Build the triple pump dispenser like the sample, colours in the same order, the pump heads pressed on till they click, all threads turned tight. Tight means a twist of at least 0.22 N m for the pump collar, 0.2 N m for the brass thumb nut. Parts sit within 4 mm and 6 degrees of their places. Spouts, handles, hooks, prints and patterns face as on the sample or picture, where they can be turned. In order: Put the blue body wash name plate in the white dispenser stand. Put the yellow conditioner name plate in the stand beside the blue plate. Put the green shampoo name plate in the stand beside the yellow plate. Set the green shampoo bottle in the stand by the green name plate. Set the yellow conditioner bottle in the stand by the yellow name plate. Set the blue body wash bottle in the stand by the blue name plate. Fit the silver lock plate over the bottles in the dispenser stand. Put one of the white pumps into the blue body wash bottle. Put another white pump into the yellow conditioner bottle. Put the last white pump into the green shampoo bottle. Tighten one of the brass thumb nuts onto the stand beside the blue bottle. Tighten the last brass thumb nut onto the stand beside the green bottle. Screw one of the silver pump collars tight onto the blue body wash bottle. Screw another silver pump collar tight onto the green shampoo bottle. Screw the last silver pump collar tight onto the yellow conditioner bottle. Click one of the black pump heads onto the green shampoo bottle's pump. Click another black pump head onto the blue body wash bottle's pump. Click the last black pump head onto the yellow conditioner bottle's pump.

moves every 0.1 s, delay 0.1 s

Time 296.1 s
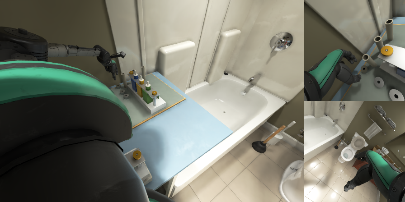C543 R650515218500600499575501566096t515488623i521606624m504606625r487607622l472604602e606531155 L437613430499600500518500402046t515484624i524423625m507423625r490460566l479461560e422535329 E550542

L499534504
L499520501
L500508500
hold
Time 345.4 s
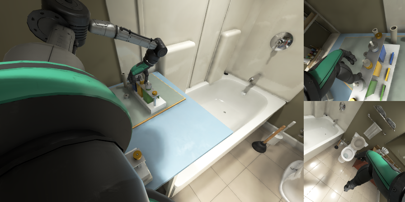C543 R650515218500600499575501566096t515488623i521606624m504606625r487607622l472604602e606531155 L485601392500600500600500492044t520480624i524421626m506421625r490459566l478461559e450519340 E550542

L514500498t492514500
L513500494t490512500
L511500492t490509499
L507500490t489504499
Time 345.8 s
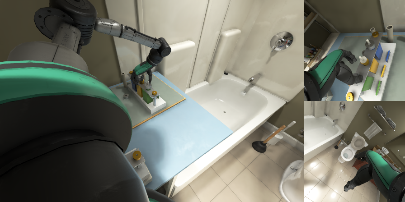C543 R650515218500600499575501566096t515488623i521606624m504606625r487607622l472604602e606531155 L489601392500600500600500492055t520491625i524421626m506421625r490459566l478461559e454518341 E550542

L504500488t492499499
L507501491t495495500
L514504496t500493500
L514505499t505493501
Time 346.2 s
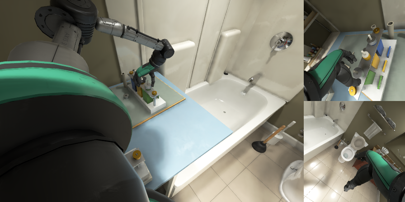C543 R650515218500600499575501566096t515488623i521606624m504606625r487607622l472604602e606531155 L492601388500600500600500491058t509494624i524421626m506421625r490459566l478461559e455518342 E550542

Lt506494501
L502500500
Lt502498500
hold
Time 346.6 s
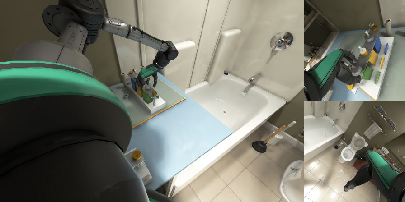C543 R650515218500600499575501566096t515488623i521606624m504606625r487607622l472604602e605531155 L496603388500600500600500491050t514486625i524421626m506421625r490459566l478461559e458517342 E550542

hold
L492498500
L485495500
L487496496
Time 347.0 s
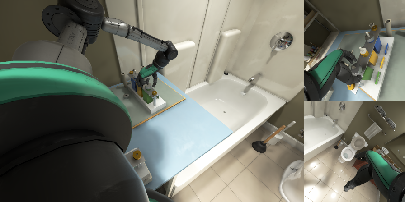C543 R650515218500600499575501566096t515488623i521606624m504606625r487607622l472604602e606531155 L494602388500600500600500491049t515485624i524421626m506421625r490459566l478461559e457518342 E550542

L491498492t500497500
L491499491t499493500
L490500493t498491500
L488500496t499489499
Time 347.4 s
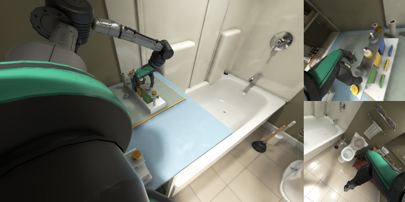C543 R650515218500600499575501566096t515488623i521606624m504606625r487607622l472604602e605531155 L490601385500600500600500491056t516492625i524421626m506421625r490459566l478461559e451518340 E550542

L487501499t501488499
L487501503t503488499
L488501506t505489500
L491500509t506492500
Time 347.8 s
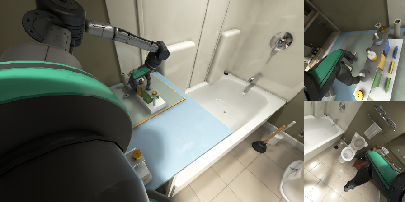C543 R650515218500600500575501566096t515488623i521606624m504606625r487607622l472604602e606531156 L486601385500600500600500491050t510486624i524421626m506421625r490459566l478461559e447519340 E550542

L493500510t506496500
L492500506t506500500
L490500499t504502500
L499500488t499506501
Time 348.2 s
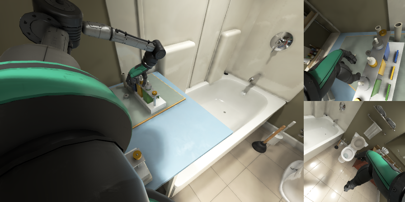C543 R650515218500600499575501566096t515488623i521606624m504606625r487607622l472604602e606531155 L482601388500600500600500491042t517478624i524421626m506421625r490459566l478461559e445520339 E550542

L512499481t497506501
L524499486
L529500498t499502500
L527503512
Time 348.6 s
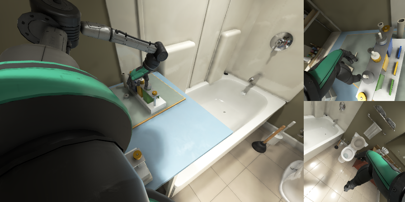C543 R650515218500600499575500566096t515488623i521606624m504606625r487607622l472604602e606531155 L486601382500600501600500491048t515484625i524421626m506421625r490459566l478461559e446519339 E550542

L522505520
L513504515
hold
hold
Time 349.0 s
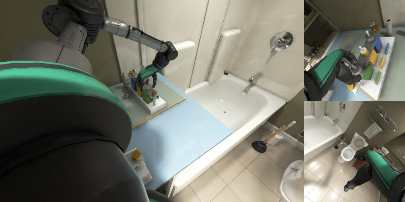C543 R650515218500600499575501566096t515488623i521606624m504606625r487607622l472604602e605531155 L495603387499600500600501491049t515485625i524421626m506421625r490459566l478461559e459517342 E550542

hold
hold
hold
Lt500498500i500501500m501501500
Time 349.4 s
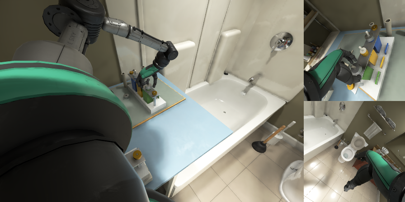C543 R650515218500600499575501566096t515488623i521606624m504606625r487607622l472604602e606531155 L496603388500600500600500491049t515485625i524421626m506421625r490459566l478461559e459517342 E550542

L501499500t500490499i499505499m500504499r500500499l501500499
Lt500498500i500502500m500502500r500501500l501500500
Lt500496500i500505500m500505500
Lt500497500i500504500r500500501
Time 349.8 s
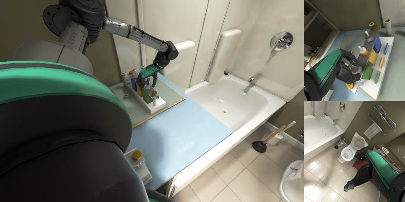C543 R650515218500600499575501566096t515488623i521606624m504606625r487607622l472604602e606531155 L496603388500600500600500491040t515479624i523424625m506424625r490460565l479461559e459517342 E550542

Li500505500m500505500
Lt500496500i500505500m500505500
Lt500497500i500505500m500505500
Lt500501500i500501500m500505500
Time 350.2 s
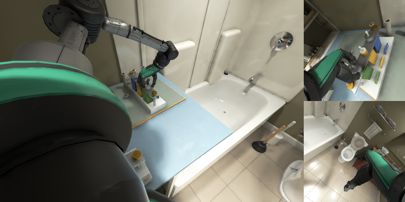C543 R650515218500600499575501566096t515488623i521606624m504606625r487607622l472604602e606531155 L496603388500600500600500491032t515477624i524429625m506429625r490460566l479461559e459517342 E550542

Lt500494499i500503499m500503499
Lt502479494i499510497m500508496r500500497l500500498
L500500500t502473492i498513497m500511496
Lr500500497l501500497
L499499500500501500500i498513497m499511496r500500497
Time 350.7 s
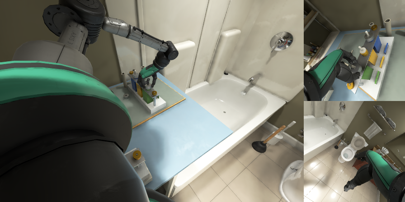C543 R650515218500600499575501566096t515488623i521606624m504606625r487607622l472604602e606531155 L496603388500600500600500491028t515474624i524431625m506432625r490460564l479460558e459517342 E550542

L499499500500507500500r500500497l501499498
L500500500500515500500r500500497l500500498
L500500500500525500500
L499499500500534500500r500499497l500500498
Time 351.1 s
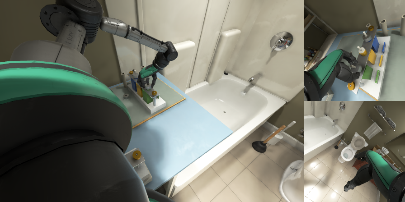C543 R650515218500600499575501566096t515488623i521606624m504606625r487607622l472604602e606531155 L496603388500600500598500480027t515474624i524432625m505432625r490460561l479460555e457517341 E550542

L499499500500538500500e465506493
L500500500500538500500t502473491m501511496r500499498l500499498
L500499500500530499500t503470489i498515496m500513495r500499498
L500499500500521499500m500513495
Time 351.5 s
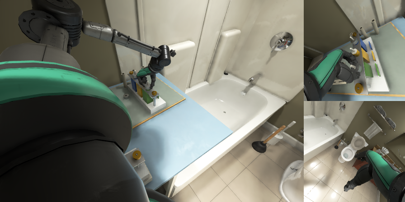C543 R650515218500600499575501566096t515488623i521606624m504606625r487607622l472604602e606531155 L495603388499600500574500433027t515475624i524432625m506433625r490459558l479460553e444519339 E550542

L500499500501516500500t502470489i498515495r499499499l500499499
L500499500501513500500r499499499
L501499500500508500500t501469488i498516495m500513495
Lt501465486i498518494m500515494r500499499
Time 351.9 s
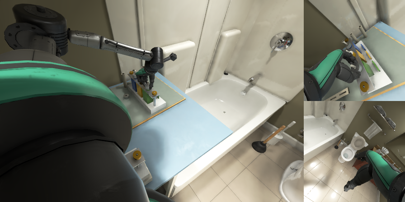C543 R650515218500600499575501566096t515488623i521606624m504606625r487607622l472604602e606531155 L495603388500600501553501415027t517474624i523432625m505433625r490458556l478458551e434524336 E550542

Lt500466486
hold
L500499501500501500500
L499499501500510500500e488509495
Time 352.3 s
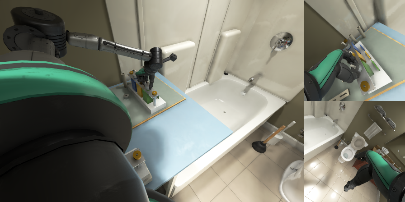C543 R650515218500600499575501566096t515488623i521606624m504606625r487607622l472604602e606531155 L495603388499600501551501414027t516474624i524432625m505433625r490457556l478458551e434525335 E550542

L500499501500520500500e482509491
L501499500500525500500e486491489
L501499500500524499500
L500499501500516499500t497466486
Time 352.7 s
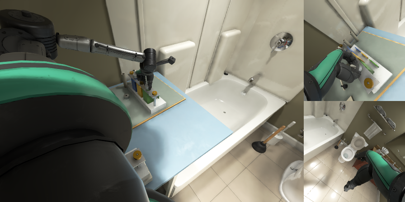C543 R650515218500600499575501566096t515488623i521606624m504606625r487607622l472604602e606531155 L495603388499600501526501403026t520474624i523431625m505434625r490457556l478458551e429525332 E550542

hold
Lt493466486m501513494
hold
L502499501500503500500t492466485
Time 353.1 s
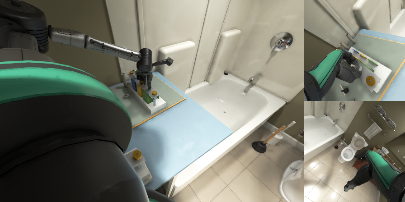C543 R650515218500600499575501566096t515488623i521606624m504606625r487607622l472604602e606531155 L494603388499600501517501402026t521474624i523431625m505434625r490457556l478458551e428520330 E550542

L502499501500511500500
L502499500500520500500t491466485
L502499500500526499500
L502499501500526499500t489466486
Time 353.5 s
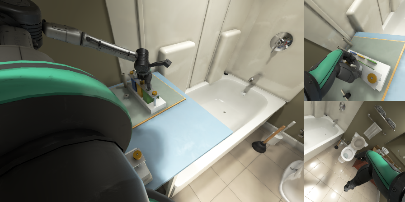C543 R650515218500600499575501566096t515488623i521606624m504606625r487607622l472604602e606531155 L494603388499600501499501400026t522473624i523431625m504435624r490457556l478458551e427516329 E550542

L503499500500518499500
Lt485466486i499520494m502512495
Lt483466485
hold
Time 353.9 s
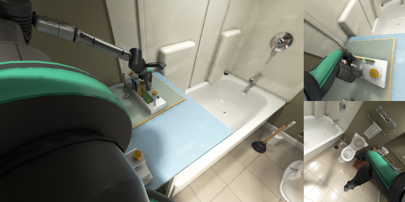C543 R650515218500600499575501566096t515488623i521606624m504606625r487607622l472604602e606531155 L494603388499600501481501402025t525473624i523430625m504436624r490457556l478458551e427511326 E550542

L504499500t490471489i499516496m501509496
Lt494489498i499506499m501504499
Lt500501500i499500500m500499500
Lt499501500i500499500m500498500
L502499499500502500500t500501500i500498500m500499500
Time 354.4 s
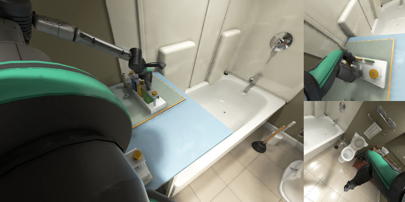C543 R650515218500600499575501566096t515488623i521606624m504606625r487607622l472604602e606531155 L495603388500600501479501402029t525475624i523430626m504434625r490457556l478458551e427511326 E550542

L501499499t500501500i500497500m500499500
Lt499505500i500495500m500495500r500500501l500500501
Lt495507500i500494500m501491500r500501504l501502503
Lt493505500i501497500m502492500l501502505
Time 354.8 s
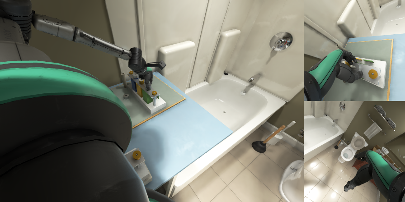C543 R650515218500600499575501566096t515488623i521606624m504606625r487607622l472604602e606531155 L495602388499600501478501402036t525479624i523425626m504430625r490457556l478458552e426511326 E550542

Lt493503500i501500500m502496500r500502506l500501503
L500499500t495502500i501500500m501498500r500500504
L500489500m501499500r500500503l500500502
L498476501500499500500t498501500i500499500r500500502
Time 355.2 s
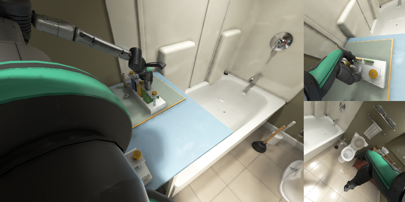C543 R650515218500600499575501566096t515488623i521606624m504606625r487607622l472604602e606531155 L495602388499600501478501402045t516483624i524423626m506423625r490459563l478460555e426511326 E550542

L486468506500496500500r500500502
L472467511500492500500r500500502l500500502
L460476517500490500500e497477480
L452489520500490500500r500501501e497485485
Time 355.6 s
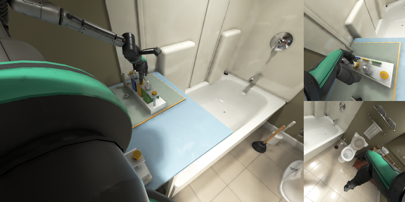C543 R650515218500600499575501566096t515488623i521606624m504606625r487607622l472604602e606531155 L487589392500600501486501401046t515484624i524423626m506423625r490459565l478460558e426502319 E550542

L450503522500490500500l501500501e496495492
L452514521500490500500
L459527517500490501500l501501501
L468538514500490501500
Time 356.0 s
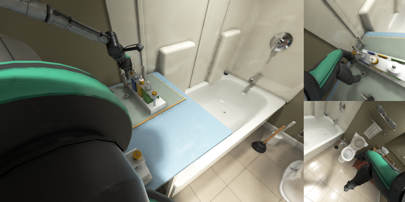C543 R650515218500600499575501566096t515488623i521606624m504606625r487607622l472604602e606531155 L466592400500600501501501400046t515484624i524423626m506423625r490460566l479460559e424499315 E550542

L478548509500490500500
L487553506500490500500
L494553503500490501500
L497550501501491501500
